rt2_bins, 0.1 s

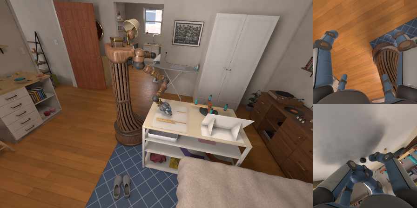R 336 -626 837, 64 -32 -70, 62 -31 72, 0, tips 0 18 149, 29 0 179, 0 -24 112, -30 0 179. L 250 664 1078, 0 0 -100, 95 -31 0, 195, tips 0 110 179, 110 0 179, 0 -110 179, -110 0 179. Base. Camera -456 -1722 1790, 40 75 -53, 90 -44 6

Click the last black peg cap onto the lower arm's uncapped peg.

0 128 128 126 128 128 128 255 128 128 128 128 128 128 128 128 128 128 128 128 128 128 128 128 128 128 0 128 128 128 128 128 128 128 128 128 128 128 128 128 128 128
